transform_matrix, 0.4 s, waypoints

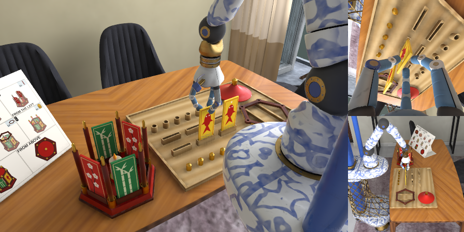R 422 14 892, 1 0 -100, 100 0 1, 26, tips 0 -22 146, 18 10 146, -18 11 146. Base. Camera -162 483 1366, 71 -42 -57, -52 -86 -1
matrix: -0.004 1.000 0.007 0.422 1.000 0.004 0.001 0.014 0.001 0.007 -1.000 0.892; gripper: 0.026; thumb: 0.000 -0.022 0.146; index: 0.018 0.010 0.146; middle: -0.018 0.011 0.146
base: 0.000 0.000 0.000

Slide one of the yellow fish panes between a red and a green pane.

matrix: -0.004 1.000 0.010 0.422 1.000 0.004 0.000 0.014 0.000 0.010 -1.000 0.883; gripper: 0.027; index: 0.017 0.010 0.146
